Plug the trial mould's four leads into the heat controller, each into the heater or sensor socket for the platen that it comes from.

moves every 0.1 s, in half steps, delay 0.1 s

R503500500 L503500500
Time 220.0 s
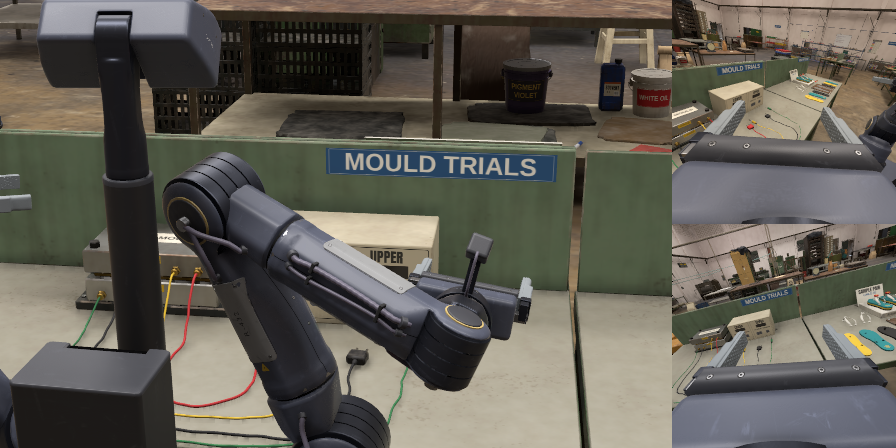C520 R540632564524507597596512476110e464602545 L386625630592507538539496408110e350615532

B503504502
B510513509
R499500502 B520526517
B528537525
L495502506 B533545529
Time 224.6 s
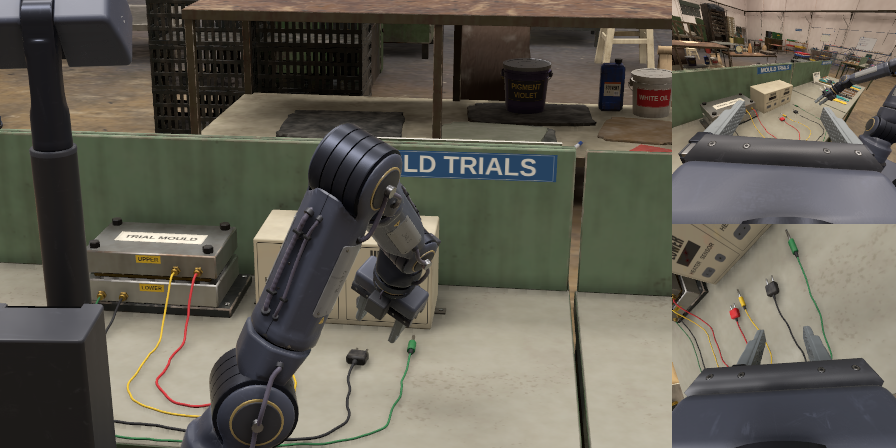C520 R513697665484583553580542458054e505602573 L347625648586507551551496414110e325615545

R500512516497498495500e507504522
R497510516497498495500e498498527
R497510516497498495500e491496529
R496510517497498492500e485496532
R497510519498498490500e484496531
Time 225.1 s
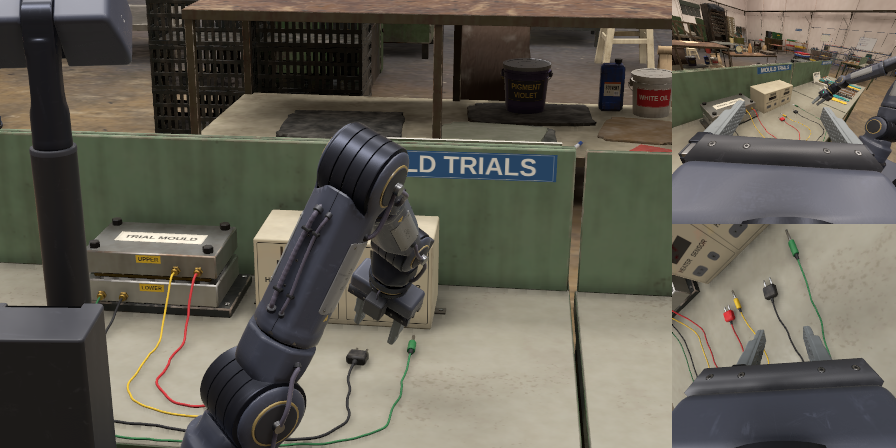C520 R513700668487585551583538458054e506602579 L347625648586507551551496414110e325615545

R497508519498498490500e484496531
R497508521499498492500e482496532
R496508520499498492500e482498532
R497508519499496492500e481498531
R497510519498496490500e482500530
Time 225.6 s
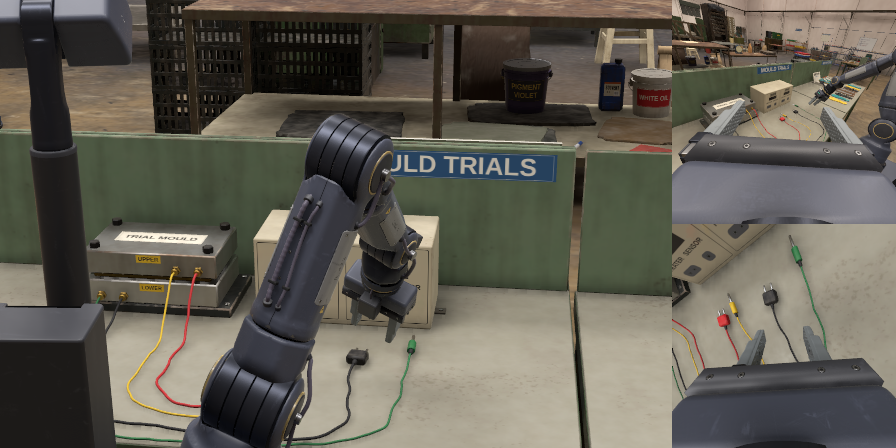C520 R512703674493587549586530460054e501602588 L347625648586507551551496414110e325615545

R497510521498498490500e482500532
R493516542502496483500e466502555
R485522566506490471500e443504581
R477522581509488465500e428510589
R477518578510488467500e424514582
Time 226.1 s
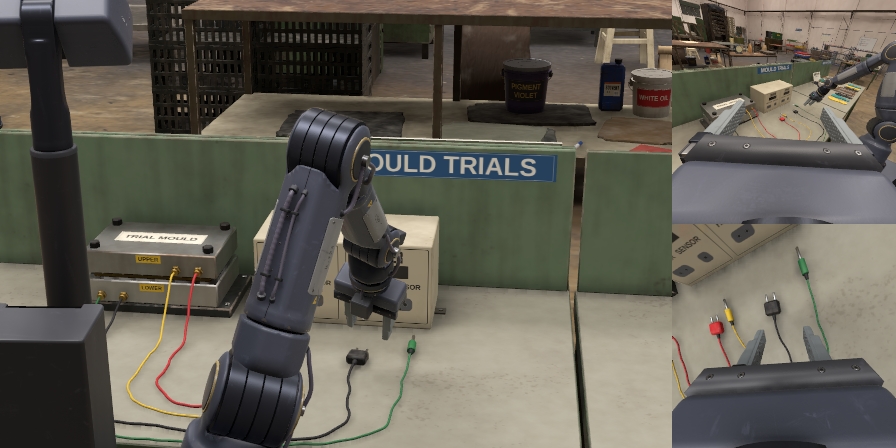C520 R510707686504586550592516465054e490603604 L347625648586507551551496414110e325615545

R483512562511490472500
R489508541509494481500
R494504522506496490500
R498502511
R499500504501500498500
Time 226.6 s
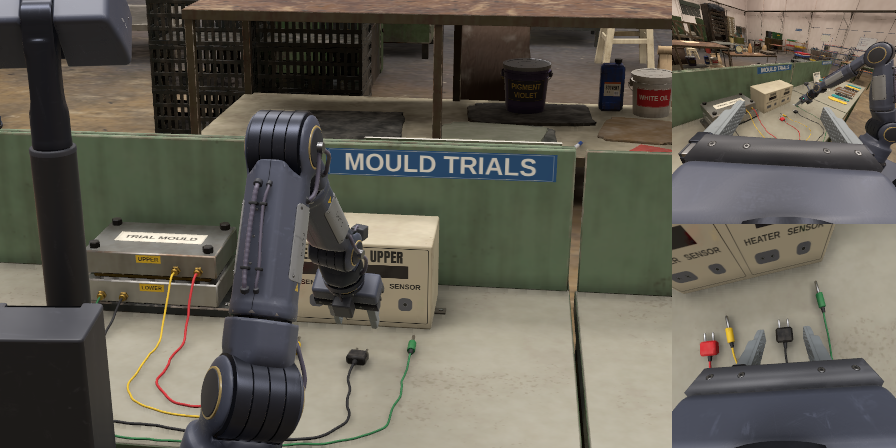C520 R506710698516581556596501471054e480605614 L346625648586507551551496414110e325615545

R500498500
hold
hold
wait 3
R501498496
hold
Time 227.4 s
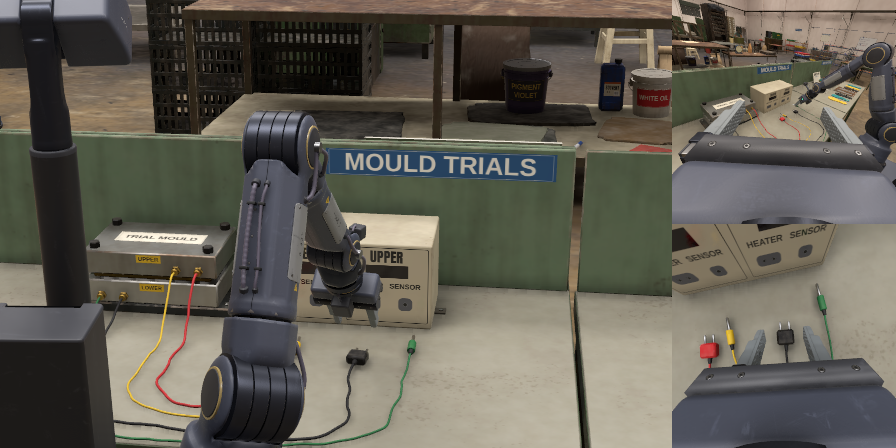C520 R506710699517581557596500471054e479605615 L346625648586507551551496414110e325615545

hold
hold
R500510497496500502500e491504511
R501522496490498502500
R500540494482498506500
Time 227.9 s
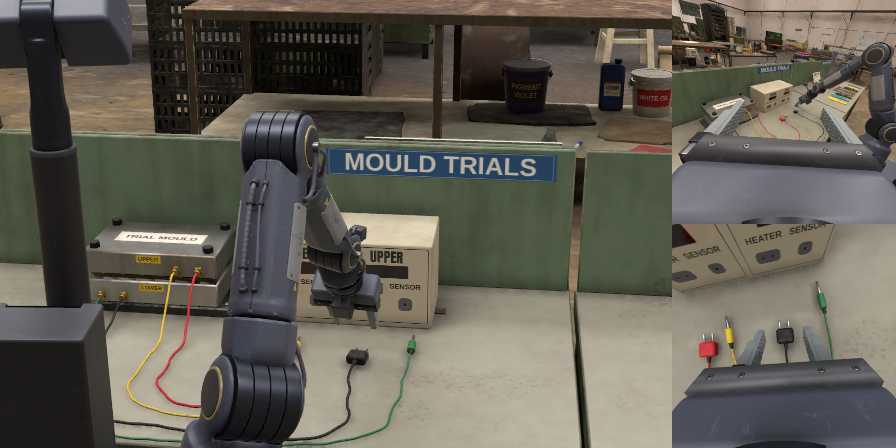C520 R506712698516583554596500472054e478606616 L346625648586507551551496414110e325615545

R500554494476498506500e485530548
R498560499476500506500e481536555
R499558502482500506500e484538552
R502546501e493530539
R504530501e497520524
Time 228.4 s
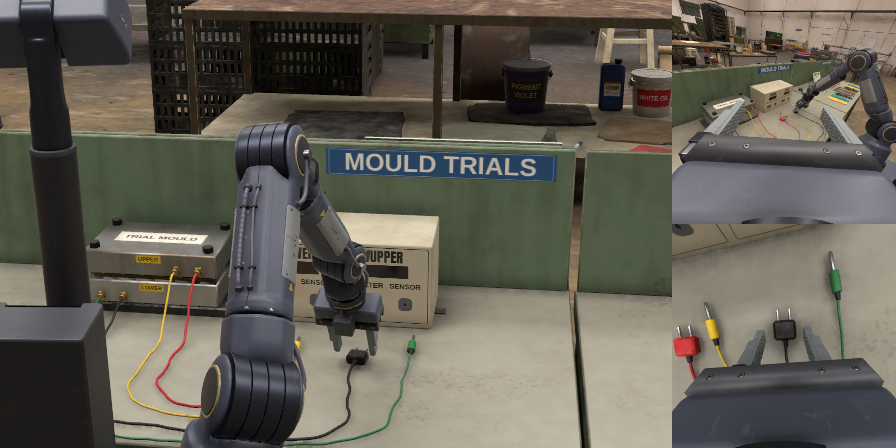C520 R506726698511591540596500472054e475614628 L346625648586507551551496414110e325615545

R502516501500498500500e502512513
R502510501
hold
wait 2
R501498498500500500460
R501498498500500500460
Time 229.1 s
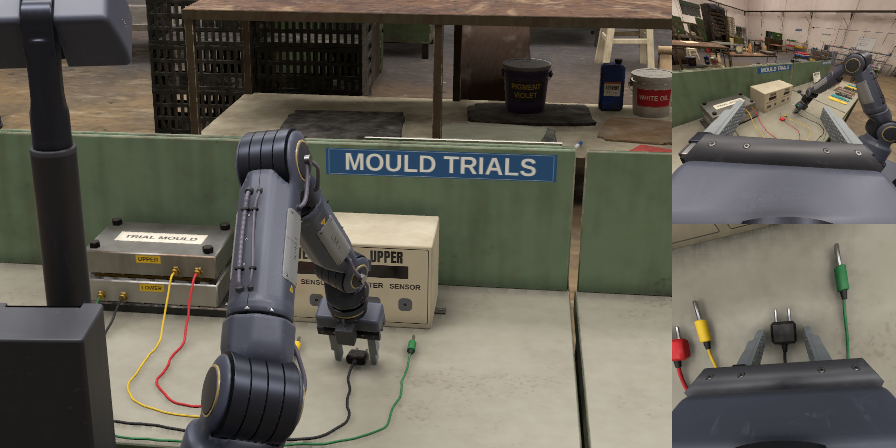C520 R506728699511591540596500473054e476616630 L346625648586507551551496414110e325615545

R501498498500500500460
hold
R501500498500500500460
R501500498500500500490
R501500498500500500490
R501500498500500500490
hold
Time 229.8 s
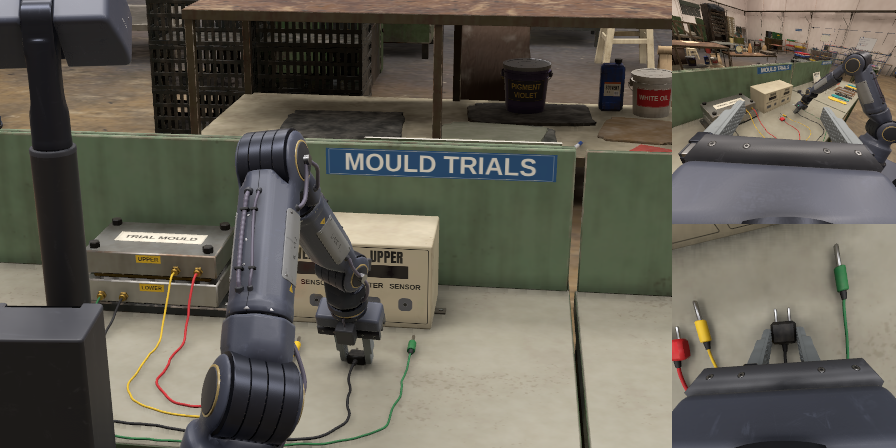C520 R506728699511591539596500473035e476616630 L346625648586507551551496414110e325615545

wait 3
R495482503
R484466510
R458458527500498500500e442496497
R434464543500496500500e420508507
R413474557500492500500e409522516
R406484559500492500500e411532518
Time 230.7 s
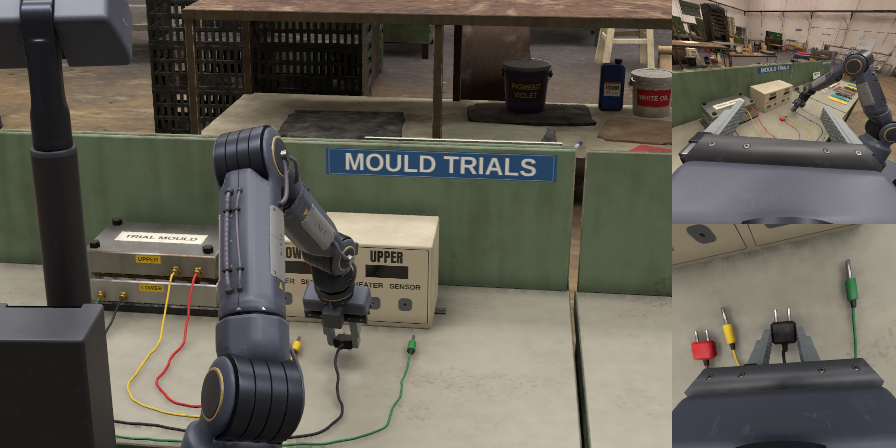C520 R496721706510591539597500475035e461617631 L346625648586507551551496414110e325615545

R401488562502492501500e413540518
R407490562503492500500
R412490562501490498500e435544517
R425492559500492500500e445548521
R453494552e468542522
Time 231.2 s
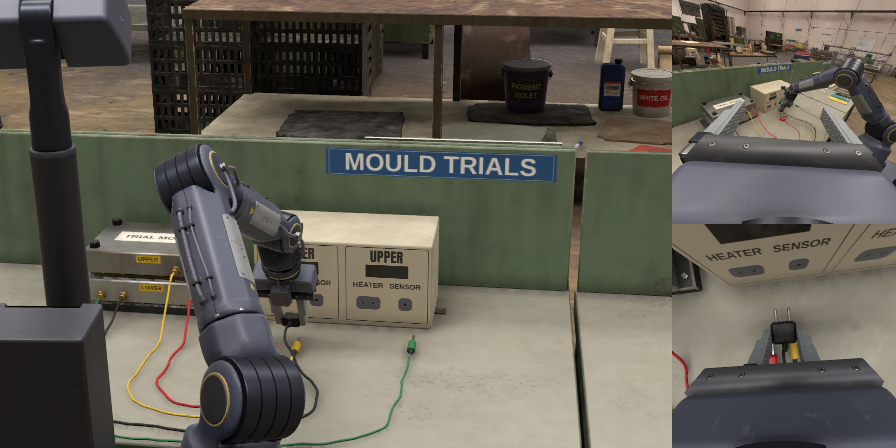C520 R474719720508591540598500482035e445625634 L346625648586507551551496414110e325615545

R482498540502498501500e493532520
R499500526
R502500513
hold
R503498500
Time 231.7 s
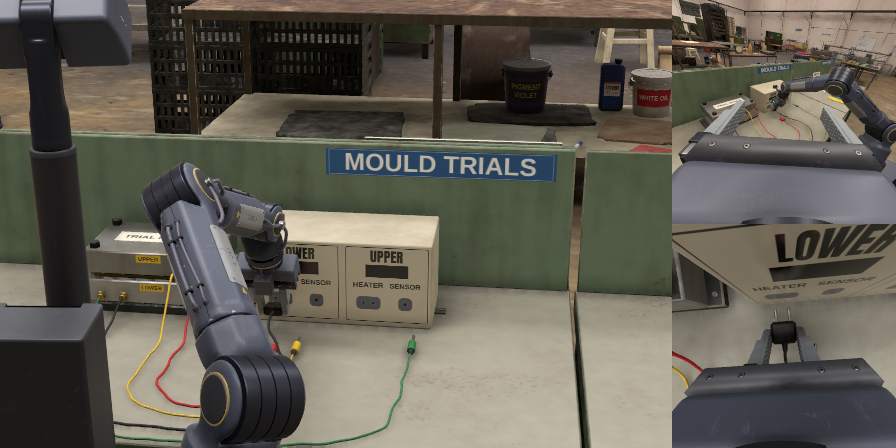C520 R468718730507591541599500484035e441633638 L346625648586507551551496414110e325615545

hold
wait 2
R503500500
R505500504
R505500507
R503498508
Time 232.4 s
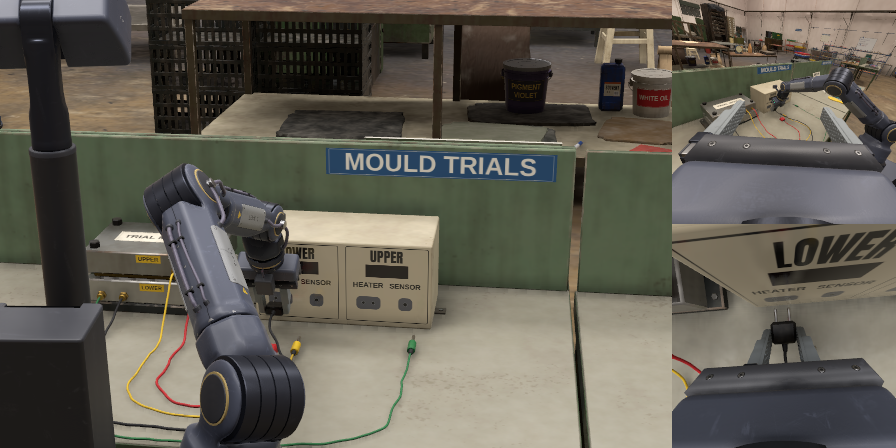C520 R468718731507591541599500484035e441633639 L346625648586507551551496414110e325615545

R503498508
R505498510
R505498510
R503498508
R502498510
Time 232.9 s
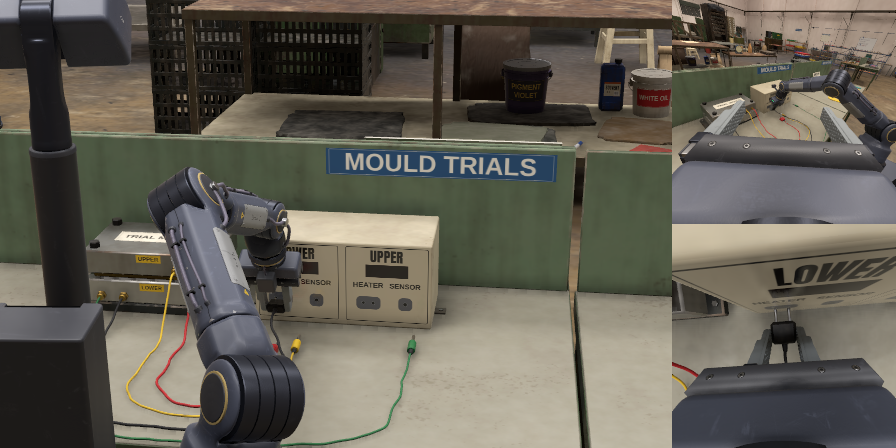C520 R469718734507591541599500484035e442635641 L346625648586507551551496414110e325615545

R503500508
R503500508
R505500510
R505500512
R505500515
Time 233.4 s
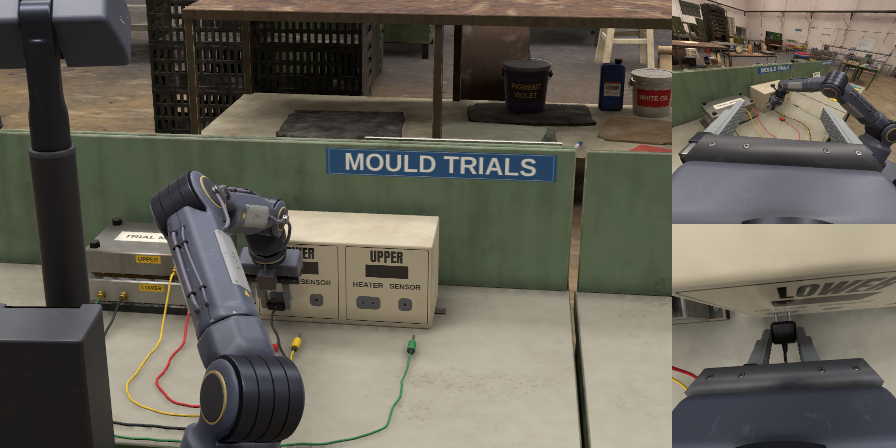C520 R469718736507591540599500484035e443637642 L346625648586507551551496414110e325615545

R505500515
R505500512
R505500515
R506500518
R507502522
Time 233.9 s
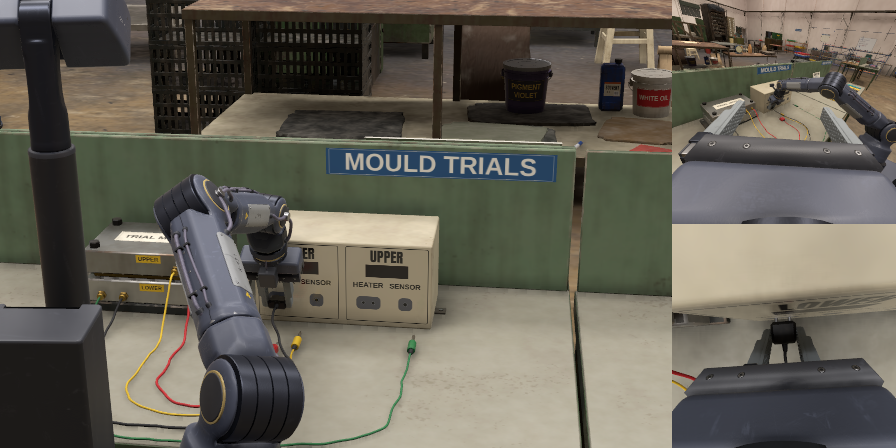C520 R469718737506592539599500484035e444639644 L346625647586507551551496414110e325615545

R506502526
R508502528
R508502528
hold
R505502515
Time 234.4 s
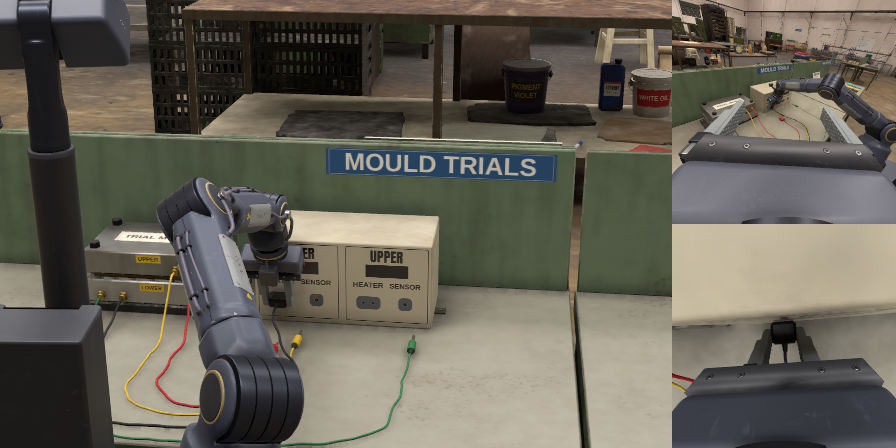C520 R469718738506592539599500484035e445641645 L346625647586507551551496414110e325615545

R504502511
R503502505
R502500501
R503500497
R501500493
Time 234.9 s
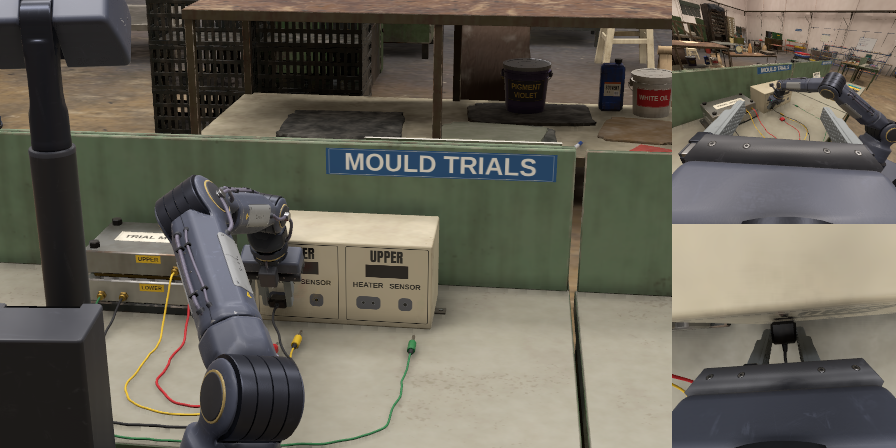C520 R469718738507591540599500484035e444640644 L346625648586507551551496414110e325615545

hold
hold
R501500496500500500510
R501500496500500500516
hold
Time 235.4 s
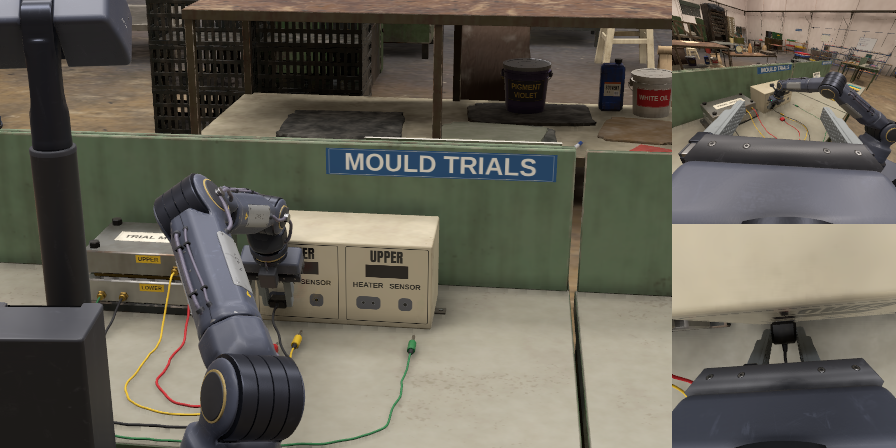C520 R469718738507591541599500484035e444639644 L346625648586507551551496414110e325615545

hold
R501498498
hold
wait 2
R501482490
R499466480499500502487
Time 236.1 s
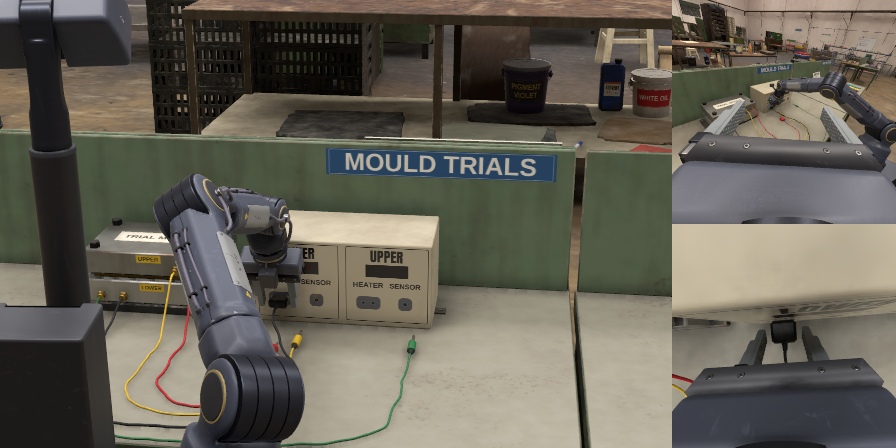C520 R469718738507591541599500484051e444638643 L346625648586507551551496414110e325615545

R490456454500504500500
R482466429500508500466e456450446
R472482407500510500500e433458434
R470506403500512500471e426476436
R475536422500510500500e432504457
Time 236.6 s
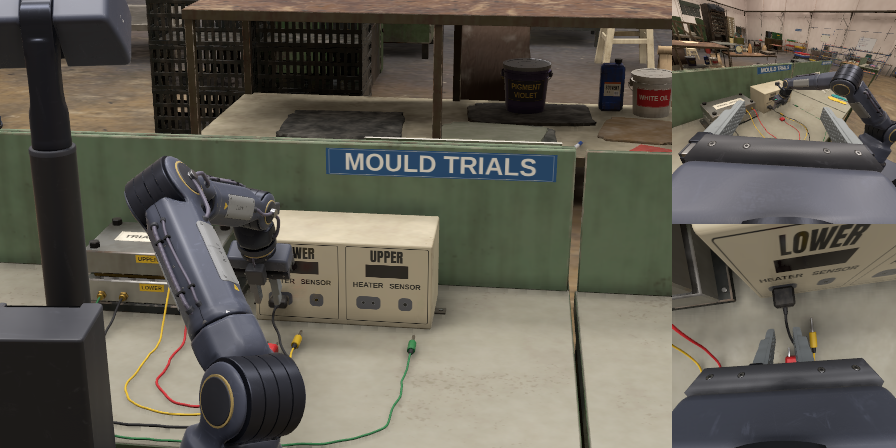C520 R465711722509591540598500479018e436629633 L346625648586507551551496414110e325615545

R486558449500508500513e452522485
R503560476
R510548485500502500533
R519524487500500500500
R519508484500500500540
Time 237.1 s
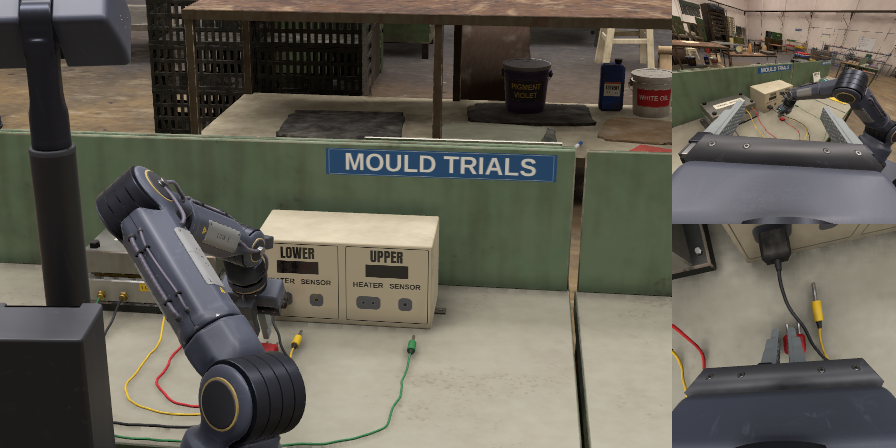C520 R464724712511591540596500474020e427631629 L346625648586507551551496414110e325615545

R513500479500500500533
R507500474
R504500477
R502500486
R501502493
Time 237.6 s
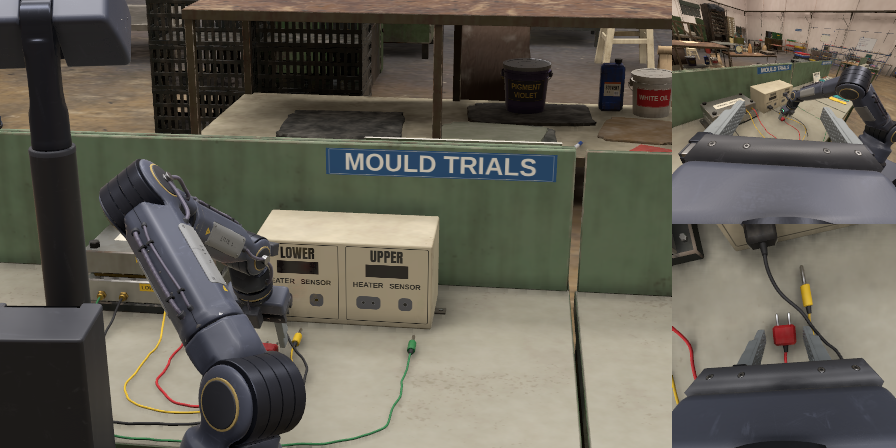C520 R465724708511591540597500474053e428628627 L346625648586507551551496414110e325615545

R501500496
hold
hold
hold
R501510498
R500522497500498500500
